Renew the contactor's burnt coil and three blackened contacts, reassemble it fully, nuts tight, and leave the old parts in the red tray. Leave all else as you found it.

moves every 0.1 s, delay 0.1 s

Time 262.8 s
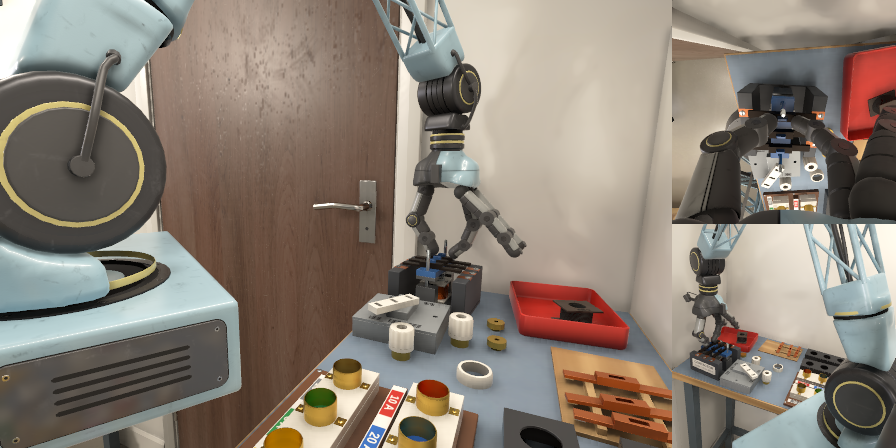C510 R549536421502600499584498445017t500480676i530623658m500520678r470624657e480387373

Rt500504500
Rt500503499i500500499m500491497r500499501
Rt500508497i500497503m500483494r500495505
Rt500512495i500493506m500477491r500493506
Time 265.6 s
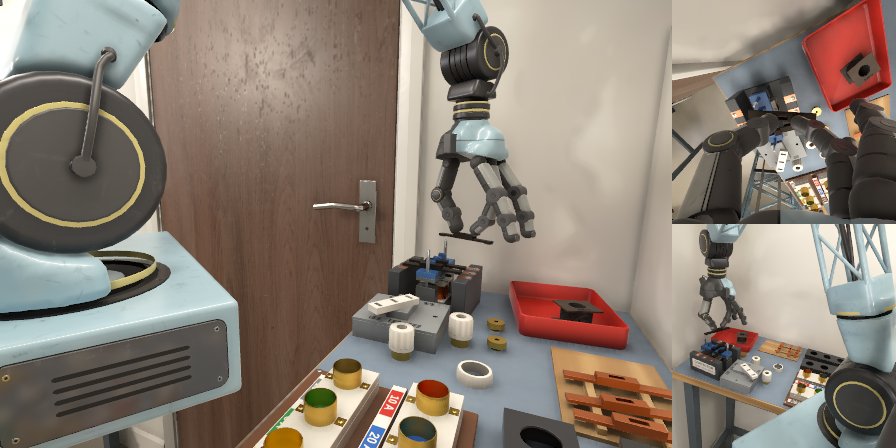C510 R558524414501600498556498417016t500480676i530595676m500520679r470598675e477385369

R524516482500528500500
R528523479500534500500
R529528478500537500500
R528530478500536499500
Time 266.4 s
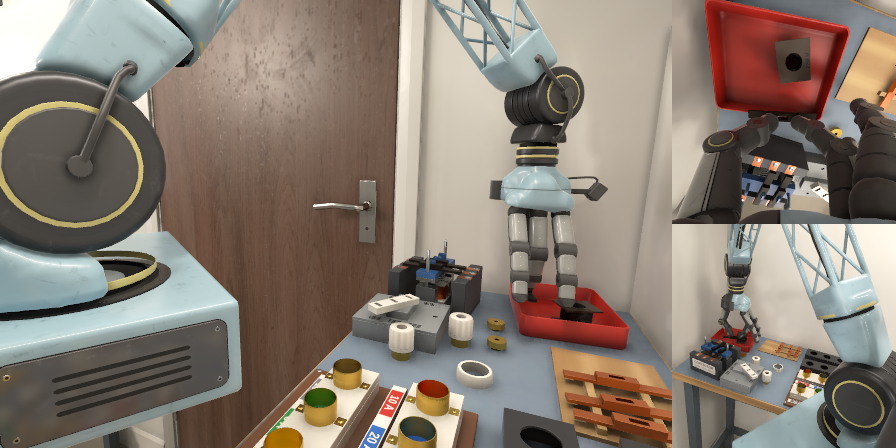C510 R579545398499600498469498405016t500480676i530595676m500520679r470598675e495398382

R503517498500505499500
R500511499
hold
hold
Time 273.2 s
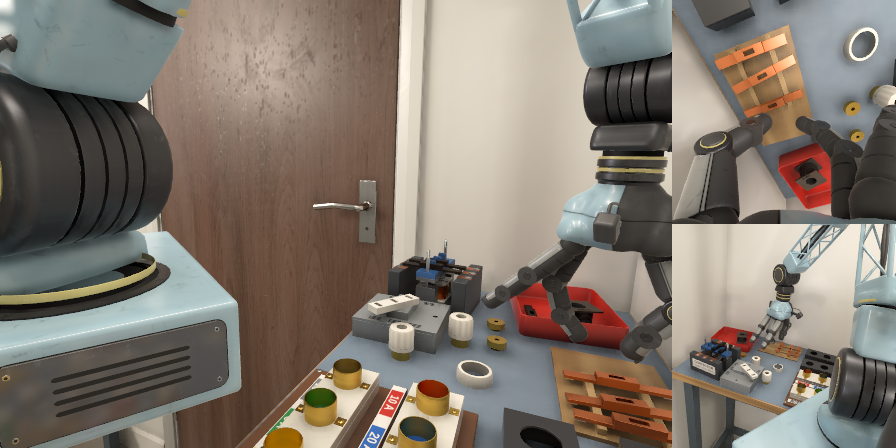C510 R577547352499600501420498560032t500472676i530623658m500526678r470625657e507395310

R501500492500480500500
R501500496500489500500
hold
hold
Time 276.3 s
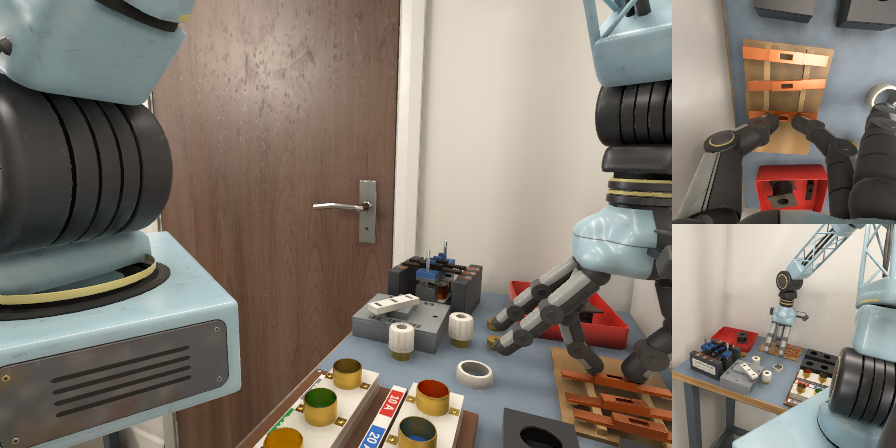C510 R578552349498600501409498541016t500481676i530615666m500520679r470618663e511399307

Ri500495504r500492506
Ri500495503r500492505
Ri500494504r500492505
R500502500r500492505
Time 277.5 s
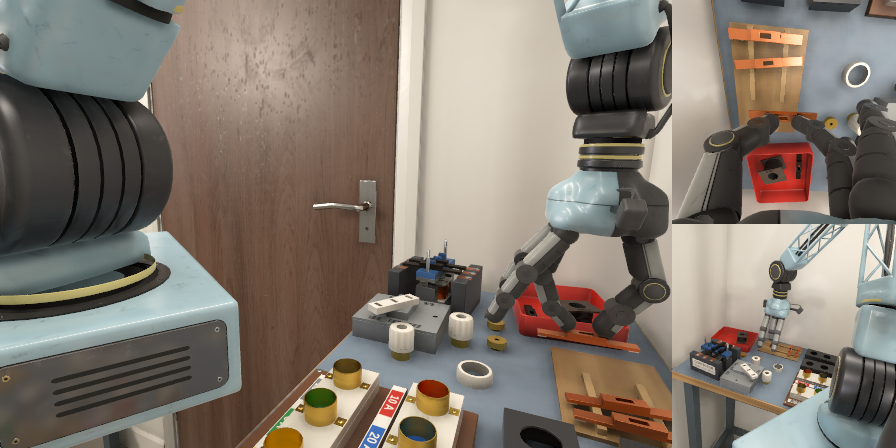C510 R571539365498600501410498544016t500481676i530602674m500520679r470594676e504392314

R480474548500502500500
R480475548500503500500
R479478549500503500500
R480483551500503500500
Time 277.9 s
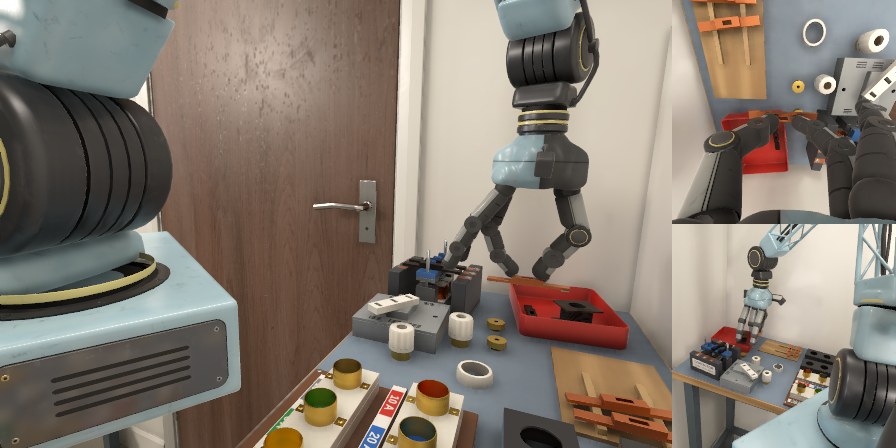C510 R563529386499600500412499548016t500481676i530600674m500520679r470594676e497387324

R479488552500503501500
R479491553501503501500
R479493553501503500500
R479494549501503500500
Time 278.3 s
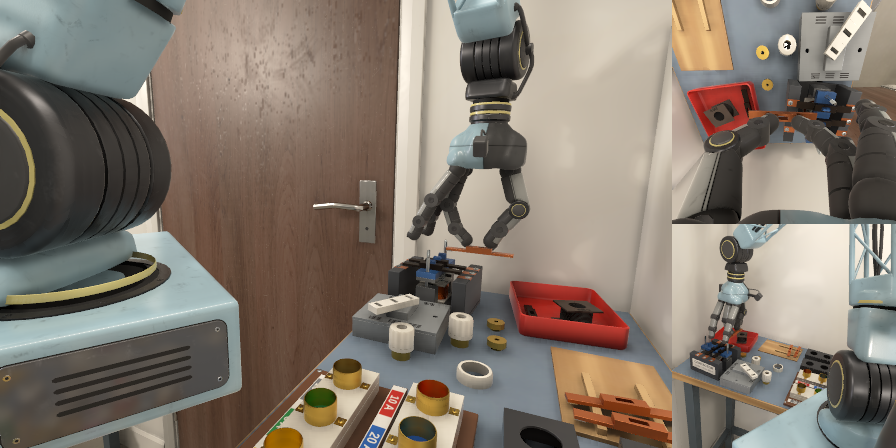C510 R553525409498600500414498552016t500481676i530600674m500520679r470594676e497387334

R481497545
R487504534500502500500
R491511522
R496513511
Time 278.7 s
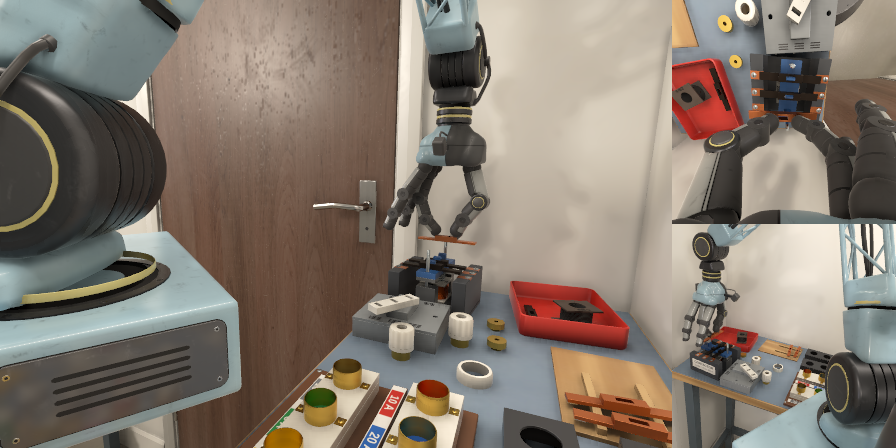C510 R548527421498600500416499554016t500481676i530600674m500520679r470594676e499389343

R499510503
R500506500
R500502499501500500500
hold
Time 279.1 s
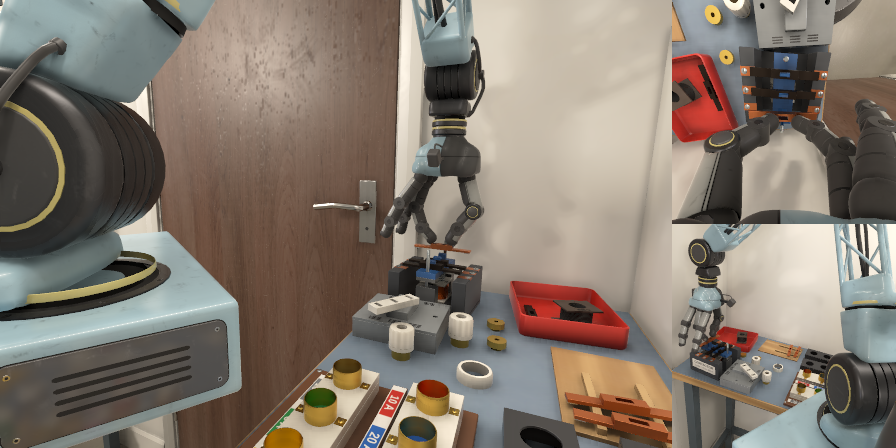C510 R548530422498600501416498554016t500481676i530600674m500520679r470594676e501390344

hold
hold
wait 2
R501501501499501501500
R501504502
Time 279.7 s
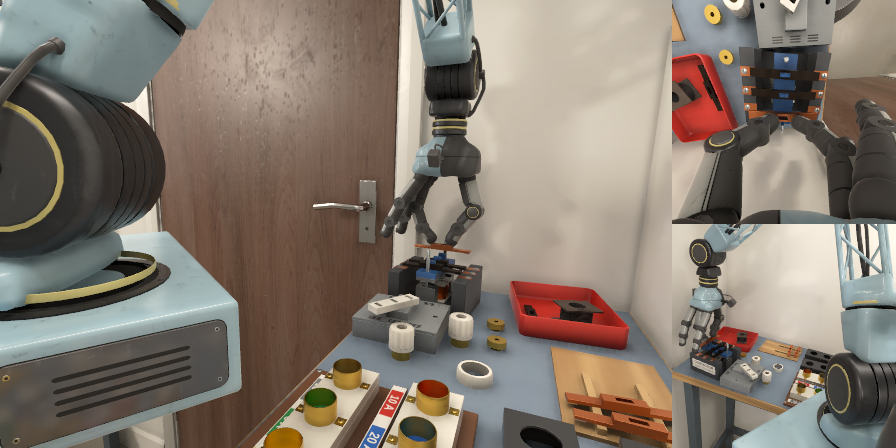C510 R548530422498600501416498554016t500481676i530600674m500520679r470594676e502390344

R501510502499501500500
R501513500
R501511500
R500508500
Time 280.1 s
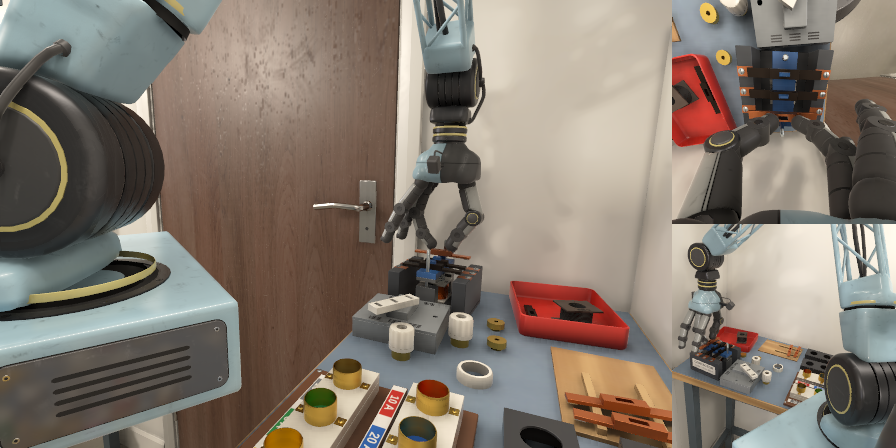C510 R548535423498600499417498555016t500481676i530600674m500520679r470594676e505392346

hold
hold
hold
hold
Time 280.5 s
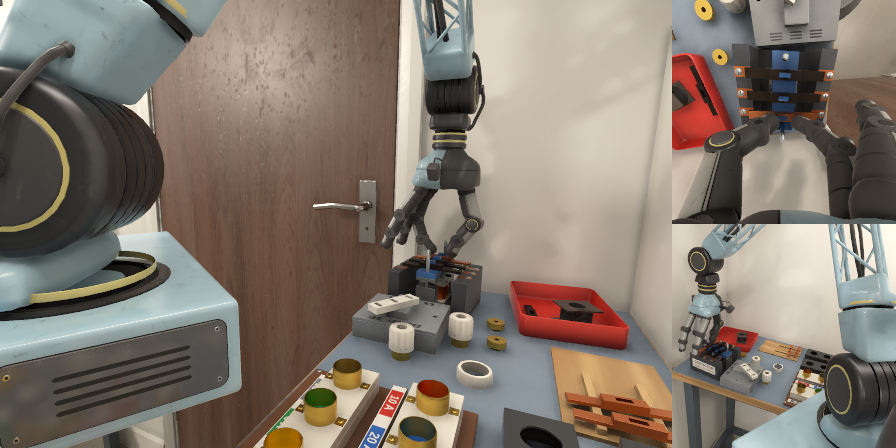C510 R548536423498600500417498555016t500481676i530600674m500520679r470594676e505392346

R500500500
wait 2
Rt500512495i500501499m500479491r500503499
Rt500503497i500511493m500489495r500512494
Rt500494499i500520487m500501498r500522488
Rt500491500i500520486m500506500r500521487
Rt500491500i500513490m500508500r500516489
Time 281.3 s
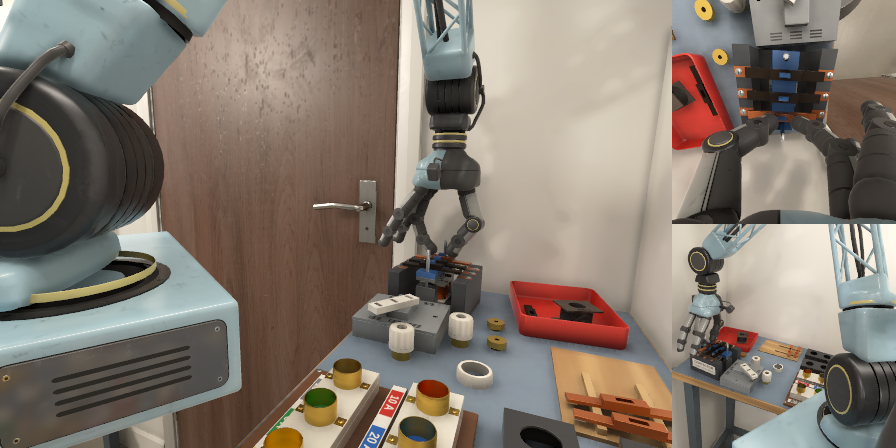C510 R548536423498600500417498555018t500479675i530615665m500519677r470610668e505392346

Rt500494501m500506501r500511491
Ri500505496
Ri500504496
hold
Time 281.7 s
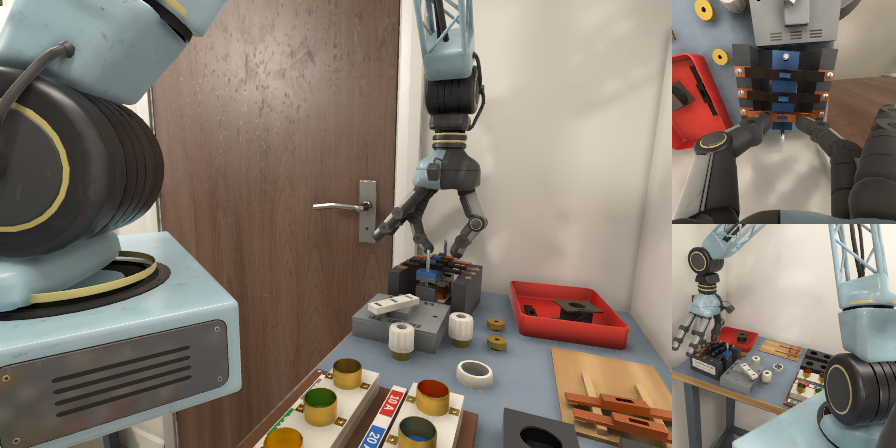C510 R548536423498600500417498555032t500471676i530623659m500526678r470624658e505392346

Rr500501499
Rt500501500
hold
hold
R500493499e499499495
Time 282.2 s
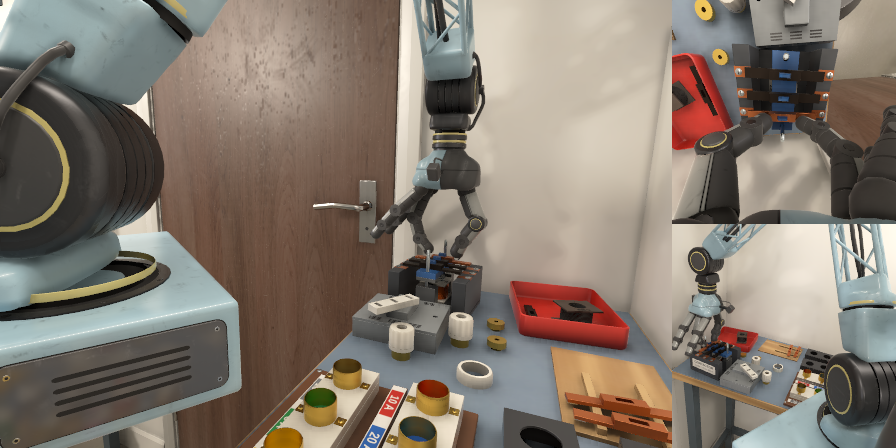C510 R548536423498600500417498555031t500472676i530625657m500526678r470624657e505392346

R498487498
R493486491501500500500
R489490485
R490495485501500500500
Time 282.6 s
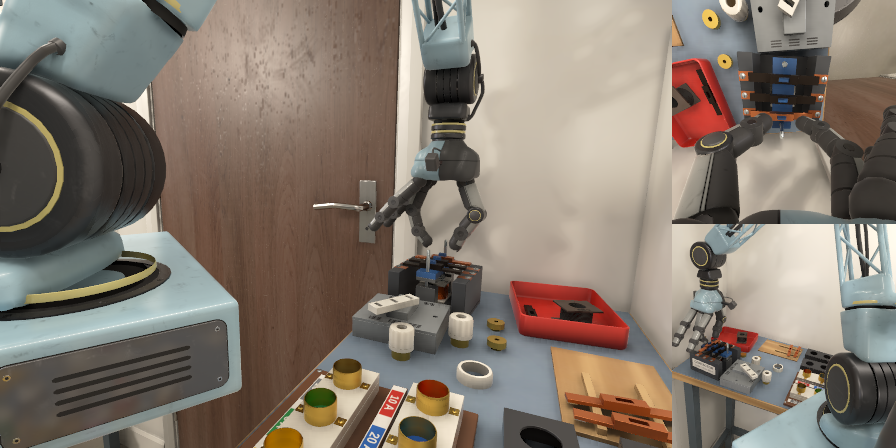C510 R545530418498600501417498555031t500472676i530625657m500526678r470624657e500389342

R493499489
R496501495
hold
hold
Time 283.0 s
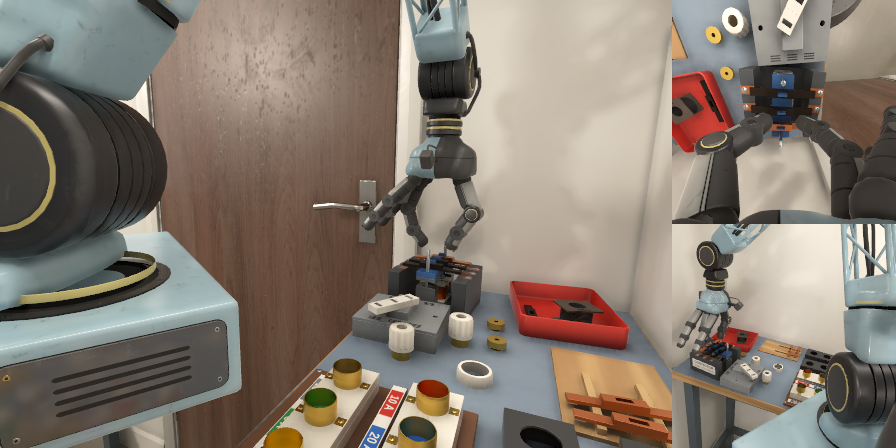C510 R544531416498600501416498555031t500472676i530625657m500526678r470624657e497387340

hold
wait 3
R500503500
R500506499
R501510499
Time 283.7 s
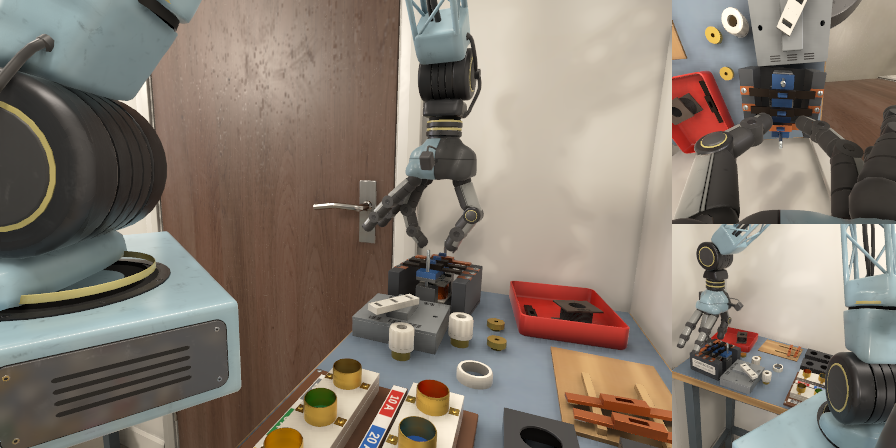C510 R544533416498600501417498555031t500472676i530625657m500526678r470624657e498388340

R501512500500500499500
R500511500
R499507500
R500503500
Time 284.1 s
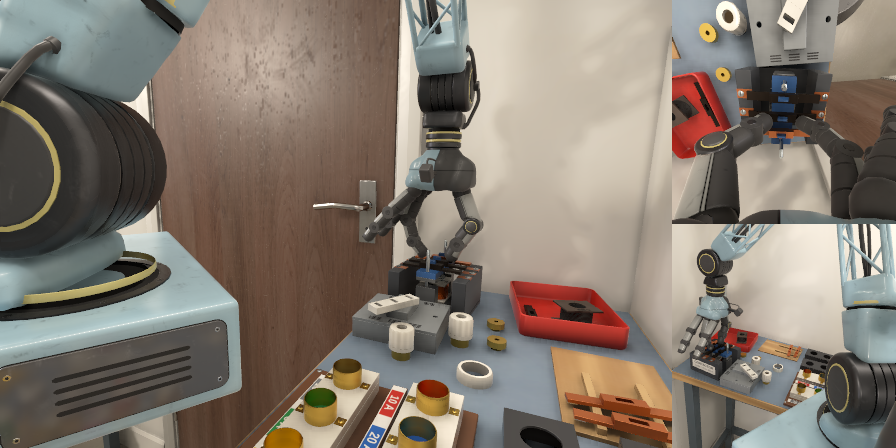C510 R544536416499600501416498555031t500472676i530625657m500526678r470624657e500389342

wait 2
Rt500501500m500498500
Rm500494500
hold
Rm500494500
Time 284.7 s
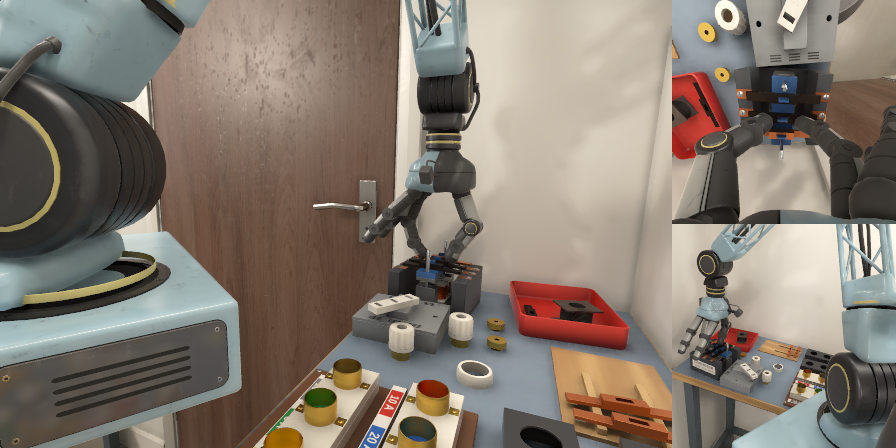C510 R544537416499600501416499555028t500472676i530625657m500524678r470624657e501389342

Rt500506498i500498502m500493497r500498502
Ri500495505m500493497r500495504
Rt500508498i500494505m500492497r500494505
Ri500493506m500493498r500493505
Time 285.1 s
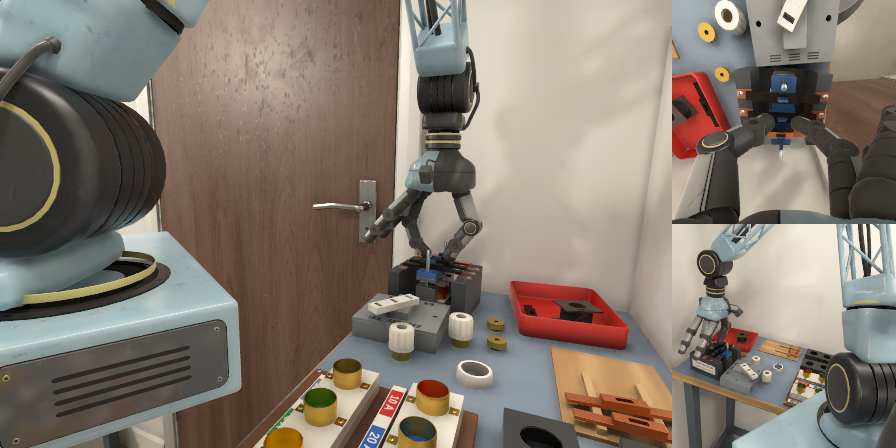C510 R544536416499600501416498555020t500477675i530621660m500520677r470621660e501389342

Rt500505499m500492498r500494505
Rt500504499i500494505m500492497r500494505
Rt500505499m500490497r500494504
Ri500497502m500489496r500492505
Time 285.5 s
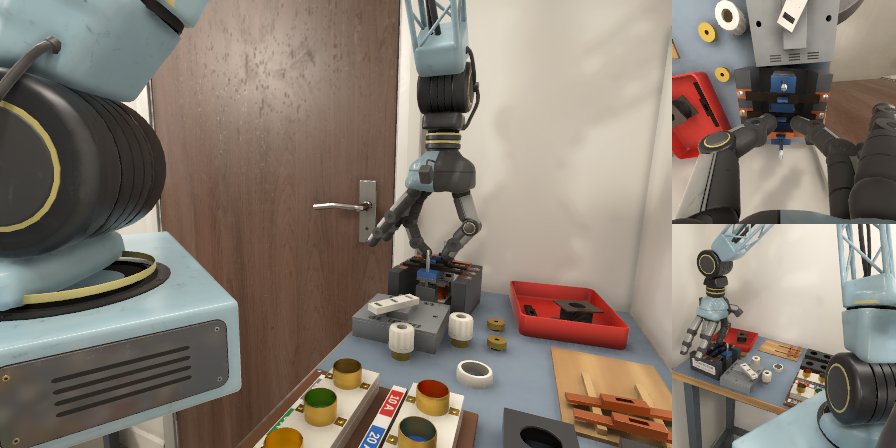C510 R544536416499600501416499555017t500479675i530614666m500519677r470612667e500389342

R500500500t500506498m500488495r500492505
R500498500t500507498i500499500m500487495r500494504
R500495500t500508497i500501499m500486494r500494504
R500492500t500509497i500502499m500485494r500494504
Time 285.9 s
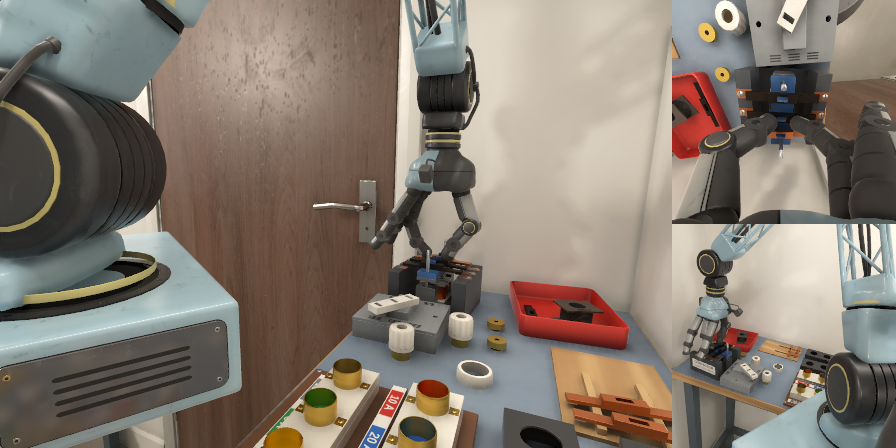C510 R544535416499600501417498555017t500478675i530607671m500518677r470604672e500389342

R501487499i500502498m500484493r500494503
R503483499501502500500t500510496i500502499m500483493r500495503
R511483494501510501500
R521488488502520502500i500495503r500496502
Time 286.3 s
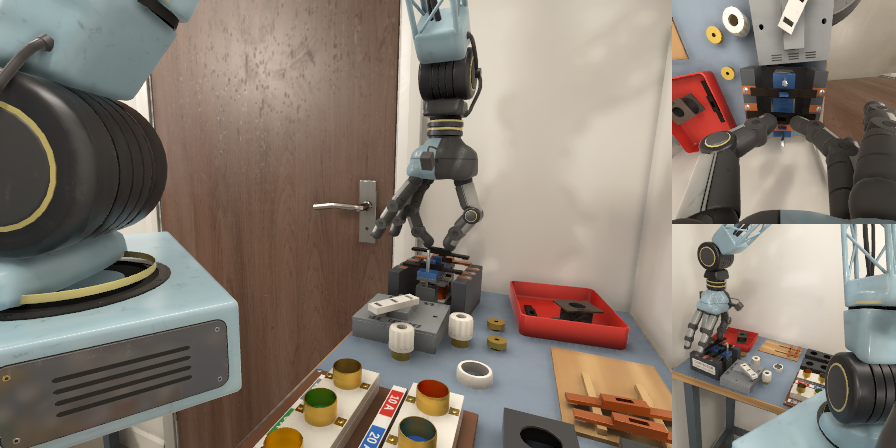C510 R547529415498600502423497563017t500478675i530610669m500518677r470599675e496387339

R532496483503530503500i500496502r500497501
R538501480504536503500
R541505478504539503500i500497502r500498501
R542508478505539502500i500495503
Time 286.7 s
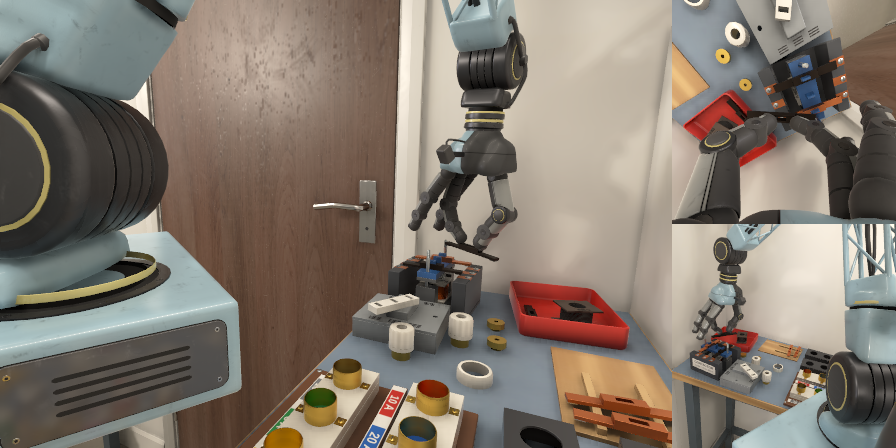C510 R563529406496599510466490594017t500478675i530605672m500518677r470596676e500388337

R542514479505539501500
R541519481505538500500i500498501r500499500
R537523483505535499500
R532523486504530498500i500499500
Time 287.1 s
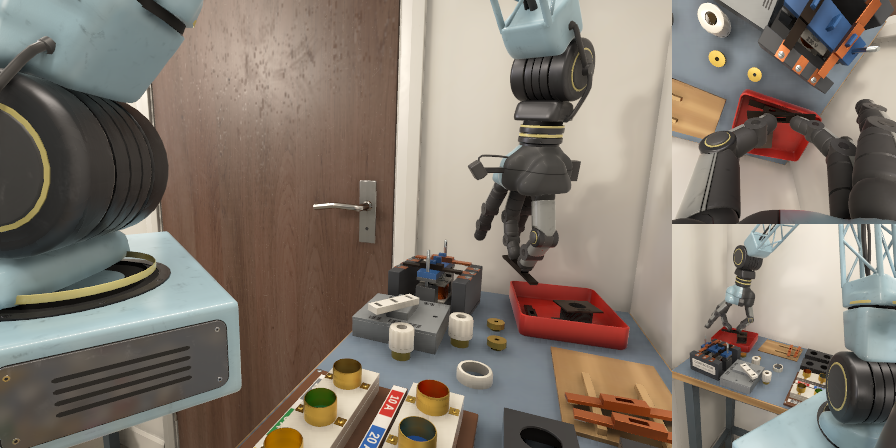C510 R579537399502599516514484598017t500478675i530601674m500518677r470594677e506392336

R521524490503520499500
R512524495501511499500
R504520498i500497501
R500512500500501499500
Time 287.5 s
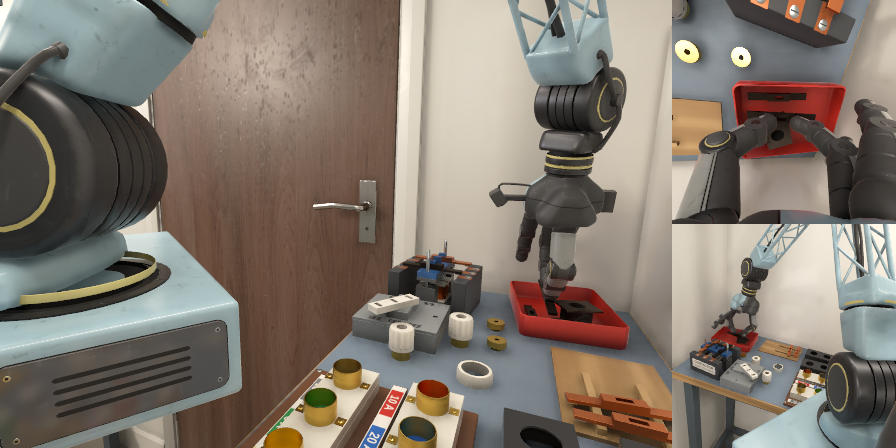C510 R585547396506598518534481592017t500478675i530598675m500518677r470594676e513397338

R499505500i500496502
hold
hold
hold
